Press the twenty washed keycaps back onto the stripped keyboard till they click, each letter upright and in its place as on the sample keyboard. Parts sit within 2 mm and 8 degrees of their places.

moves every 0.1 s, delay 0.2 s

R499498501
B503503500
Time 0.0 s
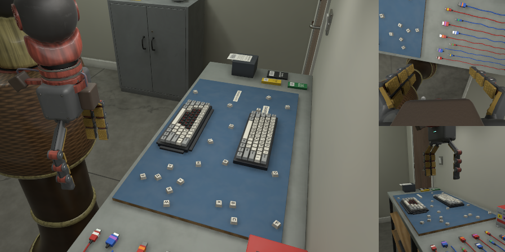C534 R446595363500600500490500401132e404448420

B510509500
B519517500
B528524500
B533529500
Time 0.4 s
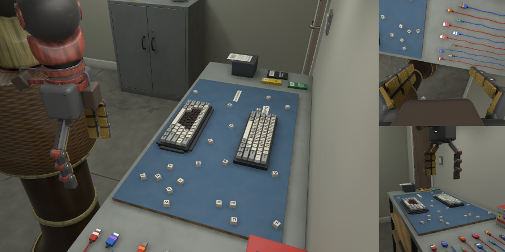C534 R449595365500600500490501401132e409448424

B533530500
B530527500
B523521500
B514513500
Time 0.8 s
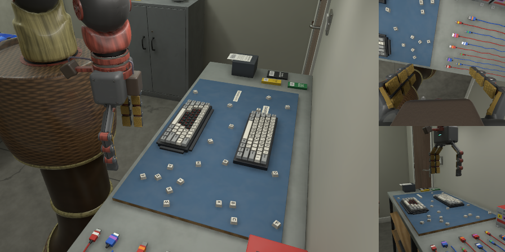C534 R466595377499600500490500401132e423448434

hold
hold
hold
hold
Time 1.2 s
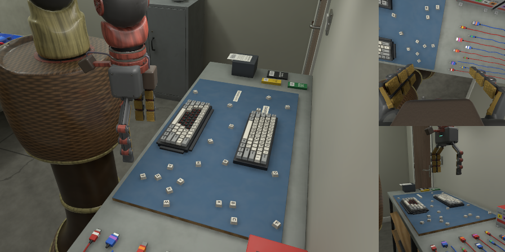C534 R468595379500600500490500401132e426447437

hold
hold
hold
hold
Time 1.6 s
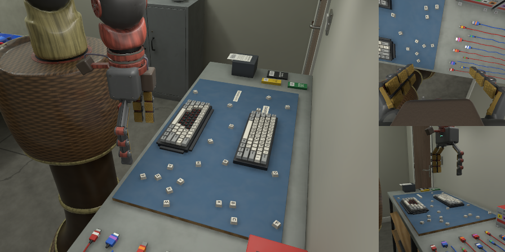C534 R469595379500600500490500401132e427448437

hold
hold
hold
R500502502e502505498
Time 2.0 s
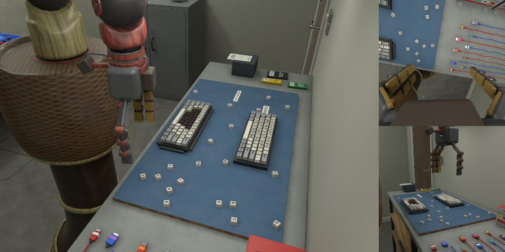C534 R469595379500600500490500401132e427448437

R499509502e502512498
R498518502e502520497
R499524501e503524496
R499523501e503524497
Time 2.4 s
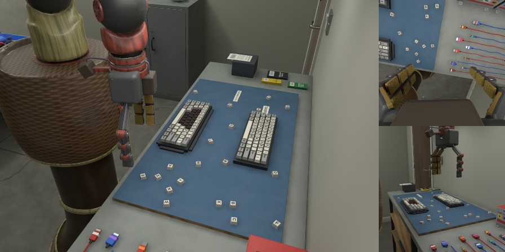C534 R469599379500600500490500401132e427452436

R499520501e502523498
R499518501e501522499
R499518501e501522499
R499514501e500520501
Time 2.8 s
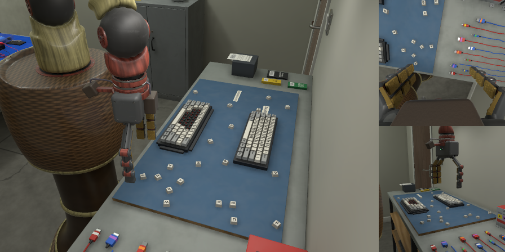C534 R469611379500600500490500401132e428461436

Re500513502
hold
hold
hold
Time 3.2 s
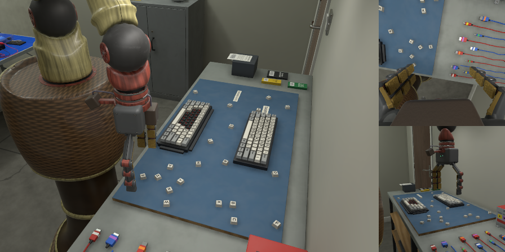C534 R469613379500600500490500401132e427466437

R499500501
R499500502500500500460
R500505506500500500460
R502511512500501500460
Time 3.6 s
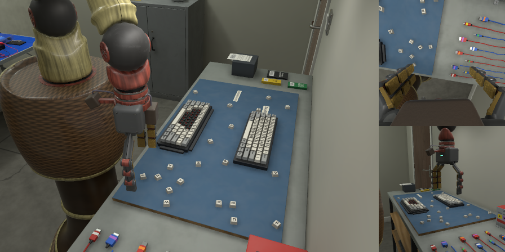C534 R469614379500600500490500401132e427466437

R504519519500502500500
R505525523500502500500
R505529525500502499460
R506528524499502499460
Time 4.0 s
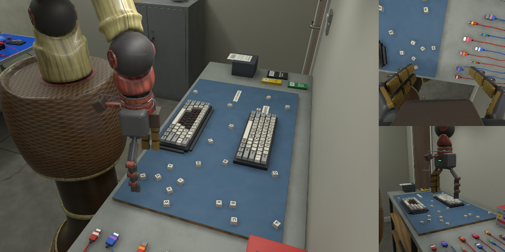C534 R471622386499600500488500401125e431469436

R505528525500502499460
R505527525500502500460
R505528525500502500460
R506527525500502499460
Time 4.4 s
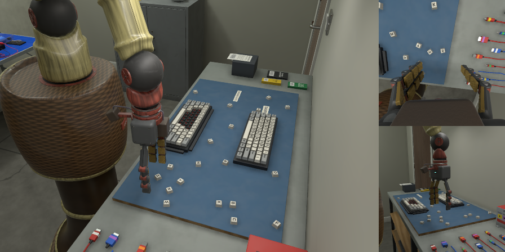C534 R473634396500600500484500401089e437474435

R507519529500503499460
R508508534500503499460
R508502537500502500466
R508501538500502500500
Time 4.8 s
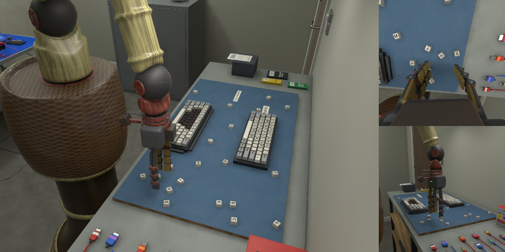C534 R476643408500600500480500402053e444478438

R509504537
R508508535501502499500
R507510525501502499500
R503510515
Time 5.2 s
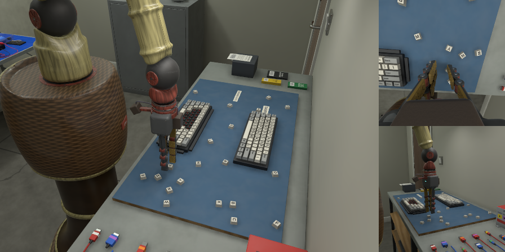C534 R480646424500600499478499402028e448479445

R500506506
hold
hold
R499498501
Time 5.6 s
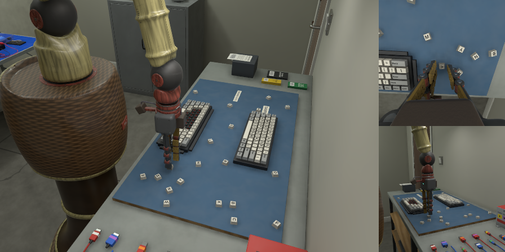C534 R481649427500600500477500403028e451481446

hold
R500499501
hold
R499498501
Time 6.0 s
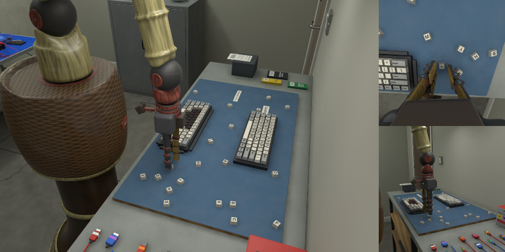C534 R481649428500600500477500403028e451481446

hold
hold
hold
R499503501500502500500
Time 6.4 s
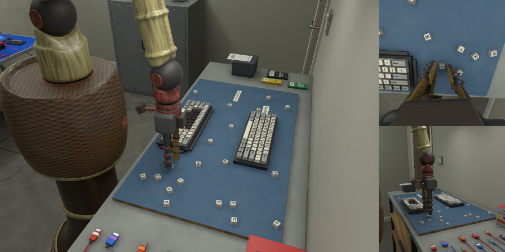C534 R481649428500600500477500403028e451480446

R498508501500503500500
R498508501
R499505500500500500482
hold
R499500501
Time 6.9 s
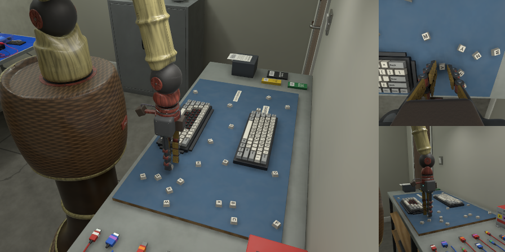C534 R481652428500600500474500403028e453483445

hold
hold
hold
hold
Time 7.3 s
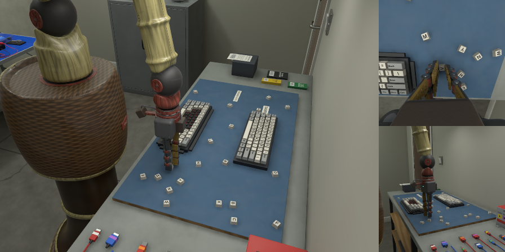C534 R481652428500600500475500403014e453483445

R499498501500500500495
R499496502500502500500
R500487506500509500500
R501477513500517500500
R504474530499527500500
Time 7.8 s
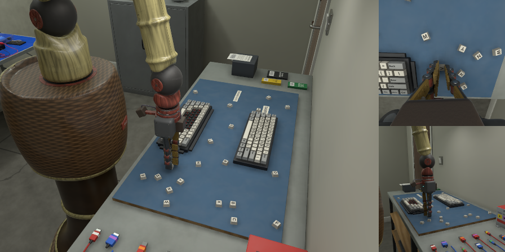C534 R481649429500600500466500406014e452482446

R507478546500534500500
R509486556500537500500
R510492557501537500500
R509497557501538500500
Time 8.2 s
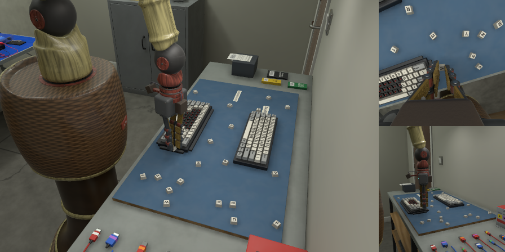C534 R484642445500600499430499428014e450474460

R509498557501538499500
R508499558501538499500
R508500558502538499500
R509501557502538499500
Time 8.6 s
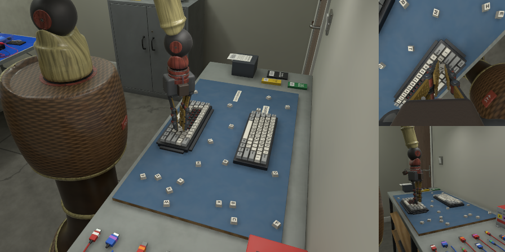C534 R488641469500600498403499475014e452473475

R509503554502536500500
R506504542502528500500
R504506527501519500500
R501503512501510499500
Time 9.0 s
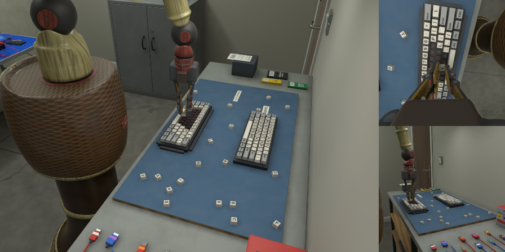C534 R492643492499600499403500524014e455475488

R500501503501504499500
R499499499
hold
hold
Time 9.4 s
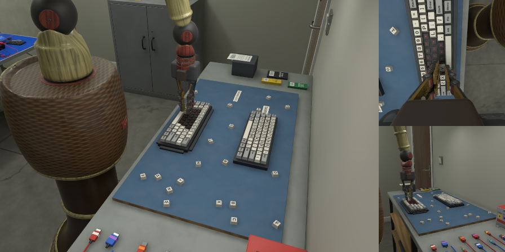C534 R492644495500600500406500533014e456476490

hold
R499498499
hold
R498498498
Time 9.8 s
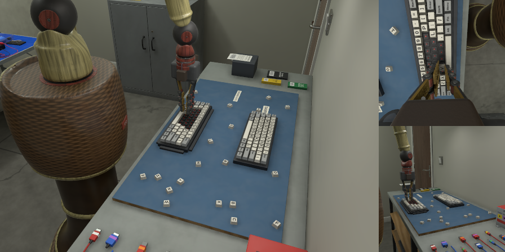C534 R492644495500600500406500533014e456476490

hold
hold
hold
R499501499
R499504499
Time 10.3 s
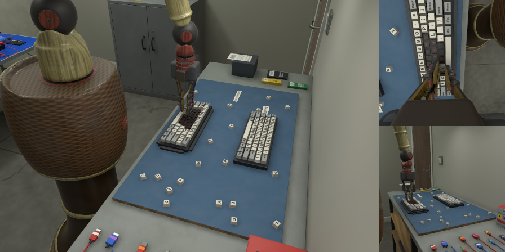C534 R492644495500600500406500533014e456476490

R499505500
R499504500500500500510
R499502499500500500508
hold
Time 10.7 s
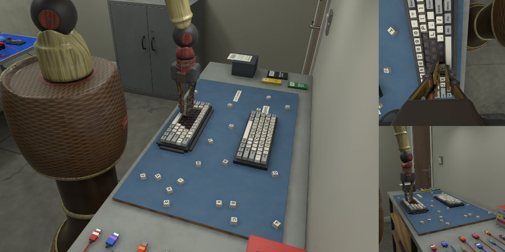C534 R492646495500600500406500533014e457478490

hold
hold
hold
hold
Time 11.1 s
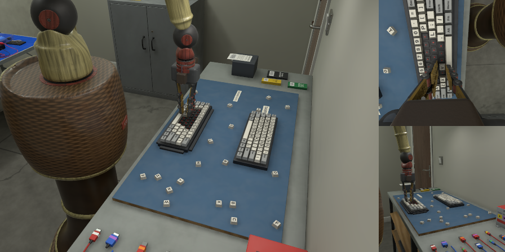C534 R492646495500600500406500533023e458478490

hold
R499497499
R499495499500500500478
R499495500
hold
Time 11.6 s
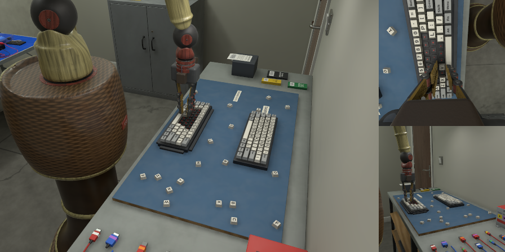C534 R492645495500600500406500533016e457477490

R499498499
hold
hold
R499499499
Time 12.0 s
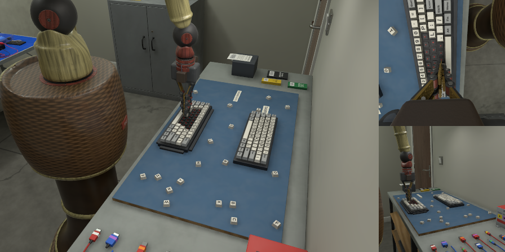C534 R492645495500600500406500533000e457477490

R499502499
R499506500
R499510500
R499512499
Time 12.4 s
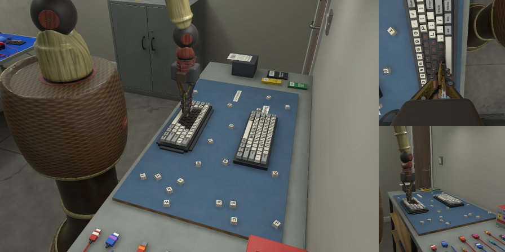C534 R492647495500600500406500533000e458478490

R498511499
hold
hold
R499500499
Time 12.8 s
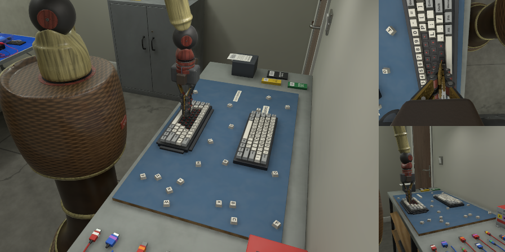C534 R492647495500600500406500533000e459479490

R500490498501499500522
R505486490501496499500
R508487480500491499500
R516492468500485500500
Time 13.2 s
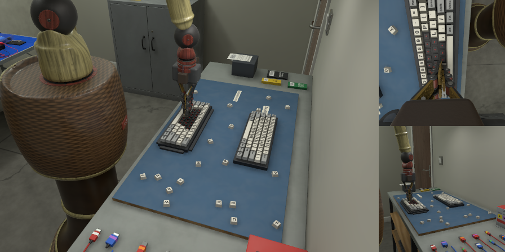C534 R494645493500600500405500531000e457477489

R523495460500480500500
R526498456500479500500
R526500456499479500500
R526503456499479500500
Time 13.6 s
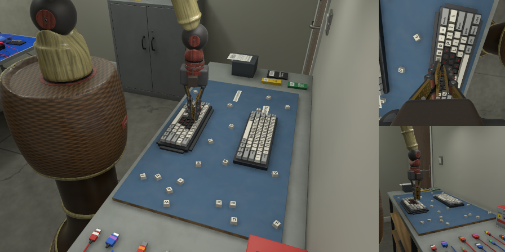C534 R503643478500600501400500505017e459478479

R524507459499479500500
R517511470499484499500
R509512483499489499500
R503507493
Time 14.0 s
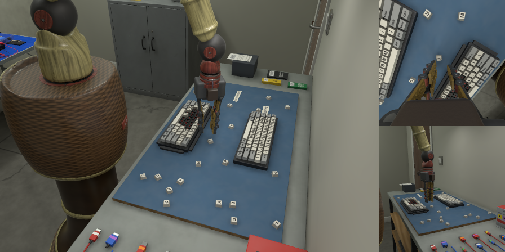C534 R513646462499600501403500477028e465483470

hold
hold
hold
R499504500500499500500
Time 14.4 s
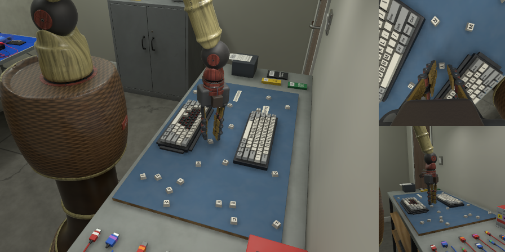C534 R514648460500600500404500473028e467485468

R499509500
R499510500
R499506500500500500482
hold
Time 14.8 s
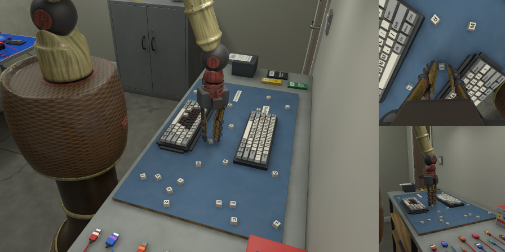C534 R514652460500600500404500472028e469487468

hold
hold
hold
hold
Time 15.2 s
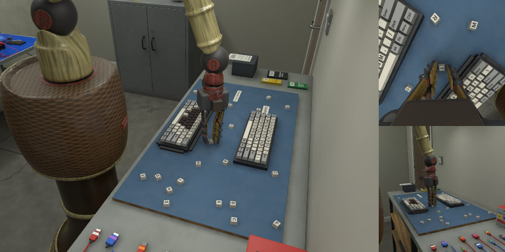C534 R514652460500600500404500472014e469488468

hold
hold
R499498500500498499495
R499493501500489499500
R498487502500477500500
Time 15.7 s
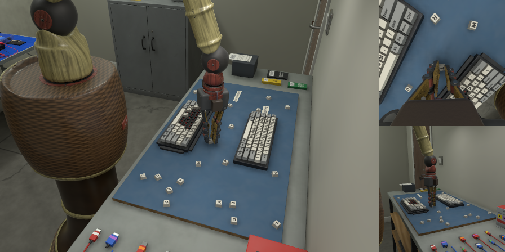C534 R514652460500600500404500471014e469488468

R496481506500465500500
R493479511500456500500
R492480516500452500500
R490485520500451501500
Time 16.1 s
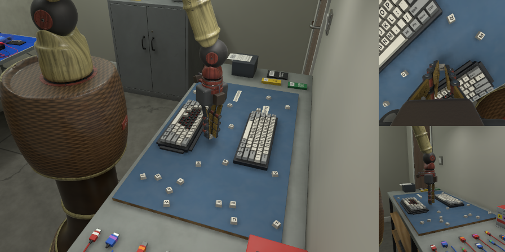C534 R513646463501600500428500430014e465482471

R490491523500451501500
R489494524501451500500
R488497523501451500500
R488498523500451500500
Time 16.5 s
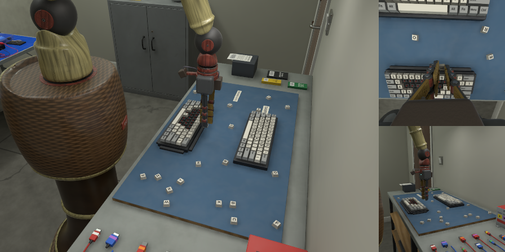C534 R509642473500600500492500400014e461478476

R488499524500451500500
R489499524500451500500
R489501523501451500500
R489503522501453501500
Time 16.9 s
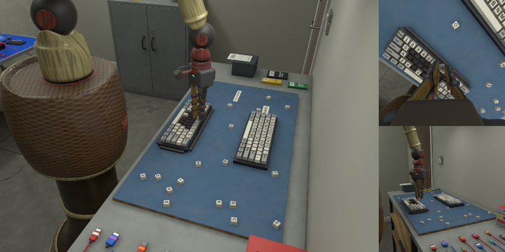C534 R503642484501600499567499426014e459477483

R491504516501463500500
R494504509500475500500
R497502503500487500500
hold
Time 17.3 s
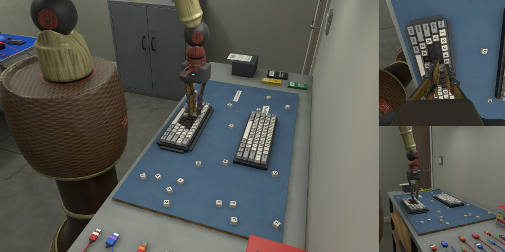C534 R500644491500600500594500466014e459478487

hold
hold
hold
hold
R498501499
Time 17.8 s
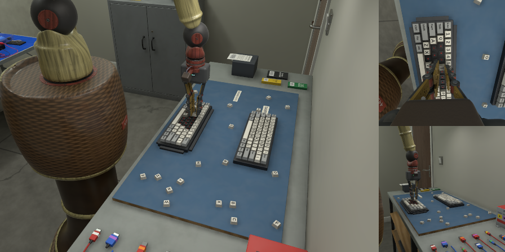C534 R500644490500600500594500467014e459478487

R498504499
R498505499
R499503499501500500510
R499501499501500500508
R499500499
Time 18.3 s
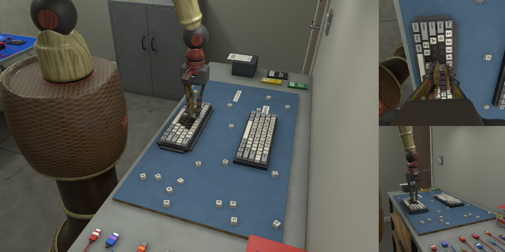C534 R500646490500600500594500467014e460479487

hold
hold
hold
hold
hold
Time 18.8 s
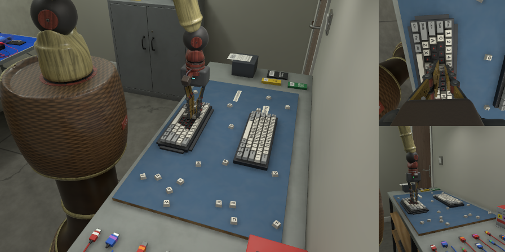C534 R500646490500600500594500467014e461480487

hold
hold
hold
hold
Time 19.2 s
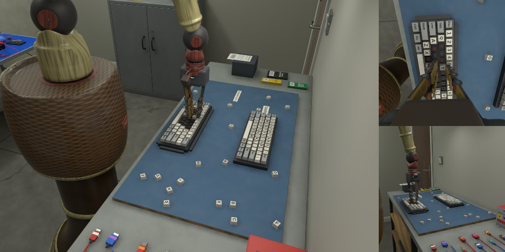C534 R500646490500600500594500467021e461480487

hold
R500497500
R500495500500500500478
R499495499
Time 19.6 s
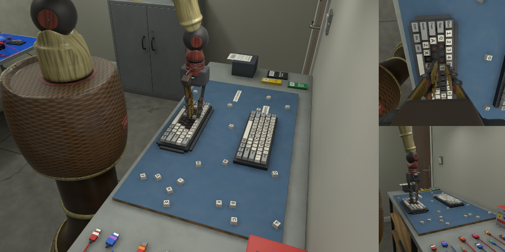C534 R500646490500600500594500467022e460480487

hold
hold
hold
hold
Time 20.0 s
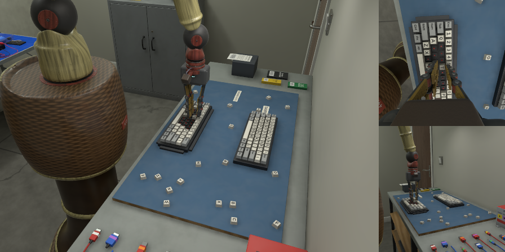C534 R500645490500600500594500467013e460479487

hold
hold
hold
R499502499
